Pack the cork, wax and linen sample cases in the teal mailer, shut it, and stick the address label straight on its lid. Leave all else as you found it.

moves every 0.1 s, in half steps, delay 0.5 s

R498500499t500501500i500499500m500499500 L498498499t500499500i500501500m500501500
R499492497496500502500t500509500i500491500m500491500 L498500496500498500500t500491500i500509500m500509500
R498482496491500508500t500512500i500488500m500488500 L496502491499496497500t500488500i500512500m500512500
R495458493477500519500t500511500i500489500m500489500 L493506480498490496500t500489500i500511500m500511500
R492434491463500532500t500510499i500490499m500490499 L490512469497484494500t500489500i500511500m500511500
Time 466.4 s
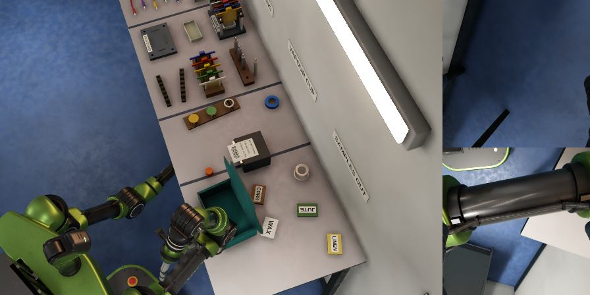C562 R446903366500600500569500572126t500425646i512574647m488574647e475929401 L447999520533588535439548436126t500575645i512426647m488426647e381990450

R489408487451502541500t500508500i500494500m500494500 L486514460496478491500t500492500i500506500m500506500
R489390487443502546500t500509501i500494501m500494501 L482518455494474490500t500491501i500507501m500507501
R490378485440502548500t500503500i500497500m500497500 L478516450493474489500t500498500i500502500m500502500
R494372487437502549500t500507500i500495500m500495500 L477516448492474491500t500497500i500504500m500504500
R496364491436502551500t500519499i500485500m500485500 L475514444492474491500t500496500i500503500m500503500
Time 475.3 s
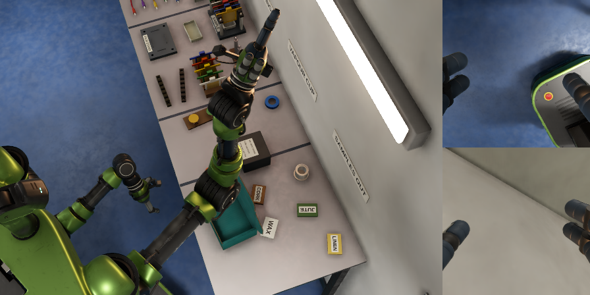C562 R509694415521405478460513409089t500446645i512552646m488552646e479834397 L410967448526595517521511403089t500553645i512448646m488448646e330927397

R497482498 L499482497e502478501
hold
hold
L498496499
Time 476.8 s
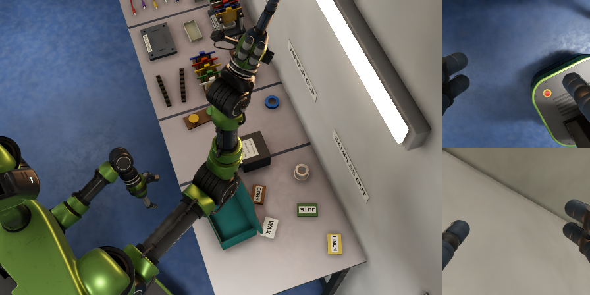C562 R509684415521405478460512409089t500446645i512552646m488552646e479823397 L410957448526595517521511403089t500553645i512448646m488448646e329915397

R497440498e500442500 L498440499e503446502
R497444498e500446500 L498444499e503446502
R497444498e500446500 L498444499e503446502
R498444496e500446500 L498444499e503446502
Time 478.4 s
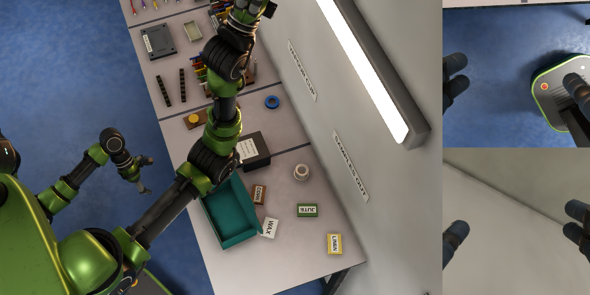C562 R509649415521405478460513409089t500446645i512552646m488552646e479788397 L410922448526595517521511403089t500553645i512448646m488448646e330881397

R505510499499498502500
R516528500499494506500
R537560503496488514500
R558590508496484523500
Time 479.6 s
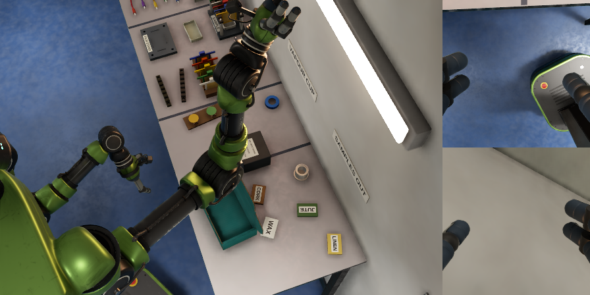C562 R526673418543411487473501404089t500446645i512552646m488552646e481806392 L410920448526595517521511403089t500553645i512448646m488448646e329878397

R567666497495482545500
R561668494495484548500
R557672489494486550500
R551672488496486551500
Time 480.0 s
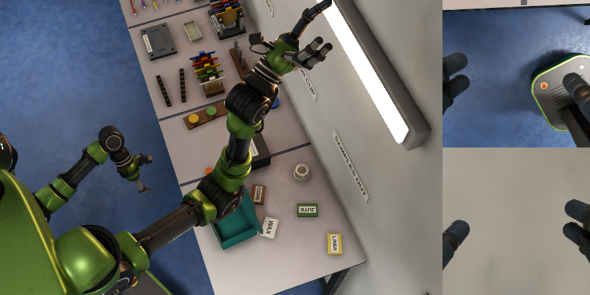C562 R540699418564423497486492401089t500446645i512552646m488552646e481822384 L410920448526595517521511403089t500553645i512448646m488448646e329878397

R546674485496488551500
R542676483497488554500
R537680480497490554500
R531682479496492555500
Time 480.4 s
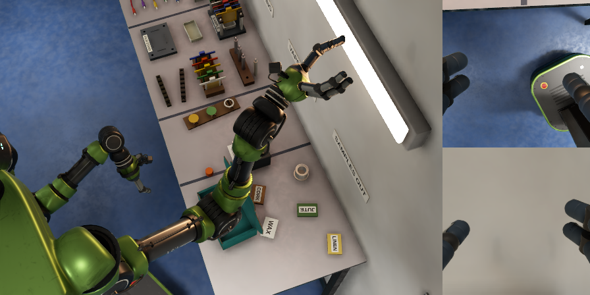C562 R552728418582443506498487401089t500446645i512552646m488552646e478836376 L410920448526595517521511403089t500553645i512448646m488448646e329878397

R521684475496494555500
R516684472495494557500
R508686470496496558500
R503684467495498560500
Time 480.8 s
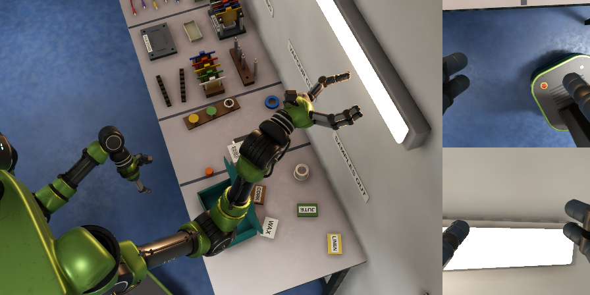C562 R560757416594469513509486401089t500446645i512552646m488552646e474847367 L410920448526595517521511403089t500553645i512448646m488448646e329878397

R493684464497500561500
R486684460497500561500
R477684459497502561500
R472682456496502562500
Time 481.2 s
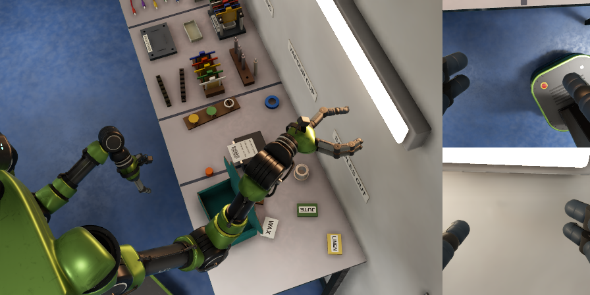C562 R563789412599500517517488402089t500446645i512552646m488552646e468856358 L410920448526595517521511403089t500553645i512448646m488448646e329878397

R463678453495504564500
R455676451495506564500
R446672450495506564500
R440670449495508564500
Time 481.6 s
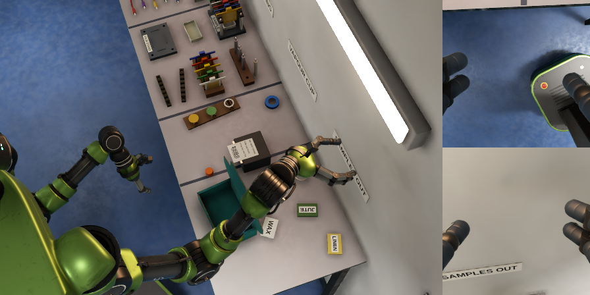C562 R562820406593533517521493402089t500446645i512552646m488552646e461863351 L410920448526595517521511403089t500553645i512448646m488448646e330878397

R431662448494508566500
R424658444494510566500
R415650444494510566500
R409646442493512568500
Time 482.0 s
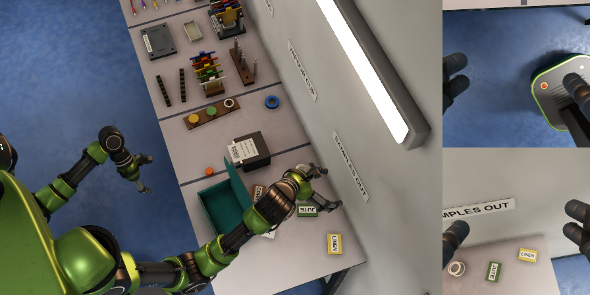C562 R555851398575564514520497402089t500446645i512552646m488552646e455868345 L410920448526595517521512403089t500553645i512448646m488448646e330878397

R403636444493512568500
R399628444493512568500
R397614447492512565500
R404598451493512560500
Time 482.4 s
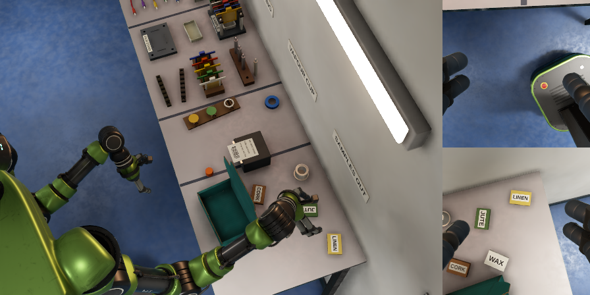C562 R543878389547588508515501401089t500446645i512552646m488552646e449871340 L410920448526595517521512403089t500553645i512448646m488448646e330878397

R423572462494508547500
R443548474497506533500
R467526485
R483510493498502508500
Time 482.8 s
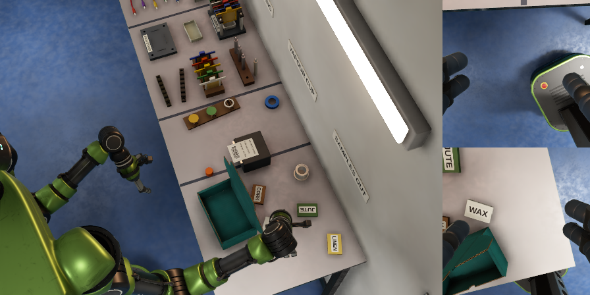C562 R526900380512599503508502400089t500446645i512552646m488552646e443874336 L410920448526595517521512403089t500553645i512448646m488448646e330878397

hold
R498498499499500502500
hold
hold
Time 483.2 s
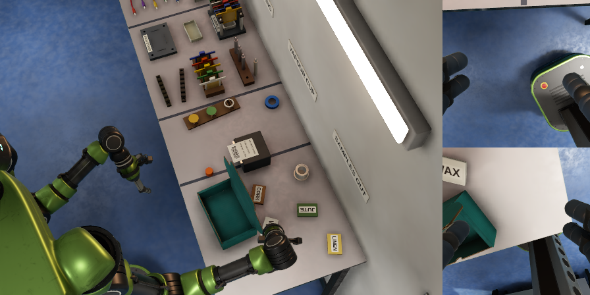C562 R515910375489599500503501400089t500446645i512552646m488552646e440875334 L410920448526595517521512403089t500553645i512448646m488448646e330878397

B503501498
B510505491
B521510481
B533516471
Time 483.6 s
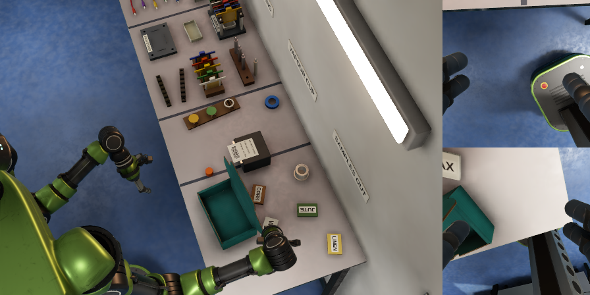C562 R514911375488599500503500400089t500446645i512552646m488552646e441875334 L410920448526595517521512403089t500553645i512448646m488448646e330878397

B543520463
B551523456
B556525452
B558526450
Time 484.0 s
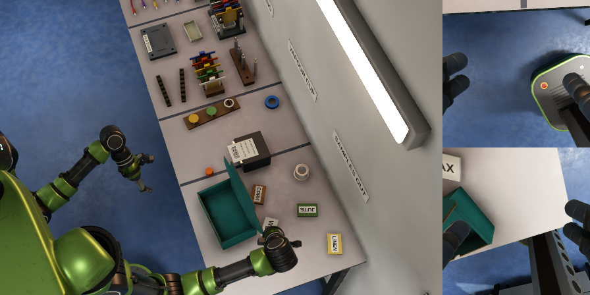C562 R516911374488599501500501400089t500446645i512552646m488552646e442875336 L414919449526595517519512403089t500553645i512448646m488448646e332878402

B556525450
B553523453
B547521458
R496498495 B539518465
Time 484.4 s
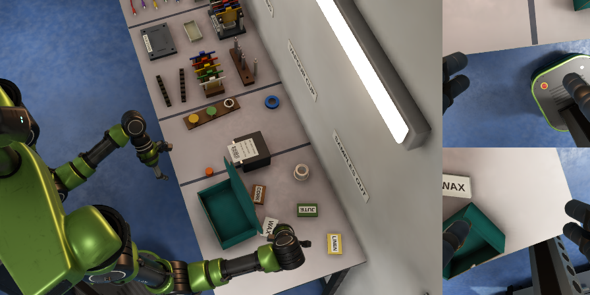C562 R525911377488599501489500401089t500446645i512552646m488552646e447875347 L433920464528595513507511401089t500553645i512448646m488448646e346878425

B529513474
B518508484
hold
hold
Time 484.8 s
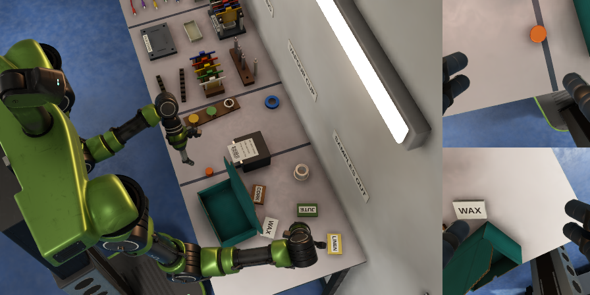C562 R536911378488599503475500403089t500446645i512552646m488552646e454875358 L456920476529595509494511401089t500553645i512448646m488448646e364878449

hold
hold
hold
hold
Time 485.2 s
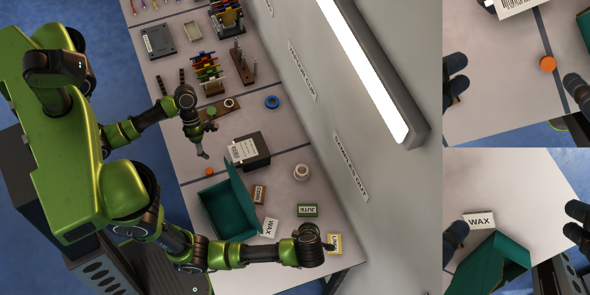C562 R541911378488599503470500405089t500446645i512552646m488552646e457875362 L466920480530595507489511401089t500553645i512448646m488448646e372878458

hold
hold
hold
hold
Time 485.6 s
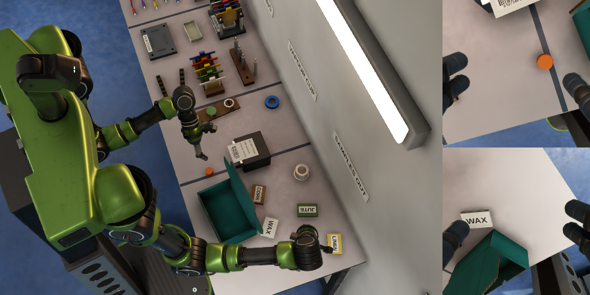C562 R540911376488599504470500404089t500446645i512552646m488552646e457875362 L465920479530595508489512401089t500553645i512448646m488448646e372878457

hold
hold
hold
R492510514 L512498507499500502500
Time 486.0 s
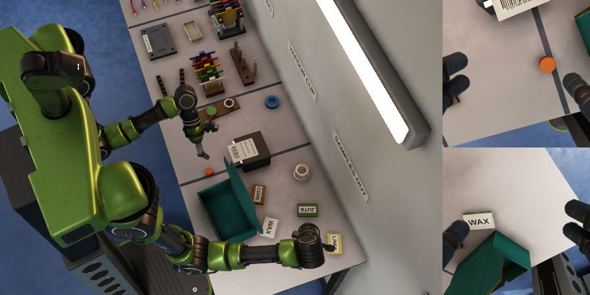C562 R540911377488599504470500404089t500446645i512552646m488552646e457875362 L465920480530595508489511401089t500553645i512448646m488448646e372878458

R484524528 L527496513496500502500
R468550555 L559494525494500506500
R457570582 L589494531492500507500
R447588603 L615494518491500511500
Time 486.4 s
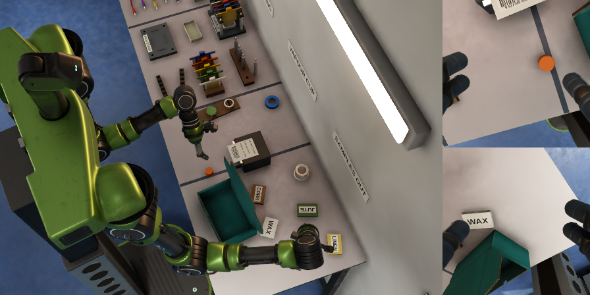C562 R540911377488599504470500404089t500446645i512552646m488552646e457875362 L465920479530595508489512401089t500553645i512448646m488448646e372878458

R445596611 L625496496491500516500
R443600610 L623504460493502519500
R445596602 L611514428495502520500
R454580580 L592528401498504520500
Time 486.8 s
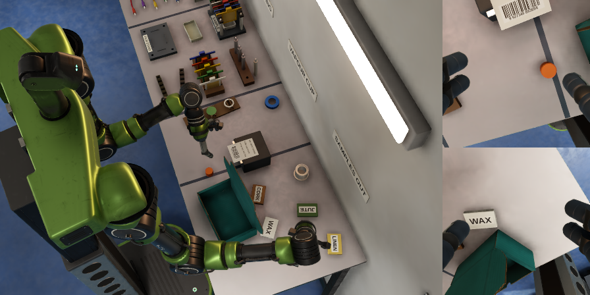C562 R537917384488599504470500404089t500446645i512552646m488552646e453876364 L473920482527596505489509401089t500553645i512448646m488448646e382878462

R465556556 L575540386499504518500
R480532530 L560554380500506516500
R489514515 L550566381500504516500
L542574388499504513500
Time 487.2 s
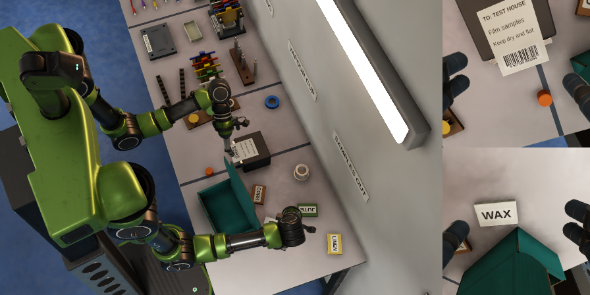C562 R528934402488599503471499404089t500446645i512552646m488552646e445877366 L493920479517598501487503401089t500553645i512448646m488448646e404875469

L535576400498504511500
L524564422498504508500
L515546446499502506500
L507524472
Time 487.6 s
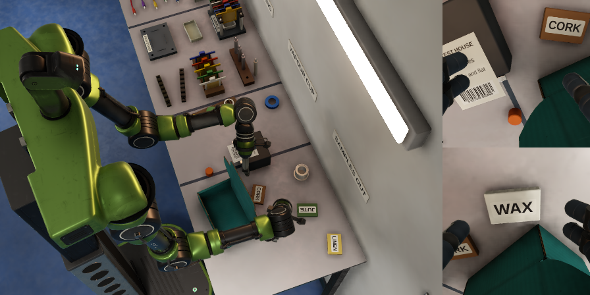C562 R524941409488599503470500404089t500446645i512552646m488552646e442878367 L505929460507600501485502401089t500553645i512448646m488448646e418870466

hold
hold
hold
hold
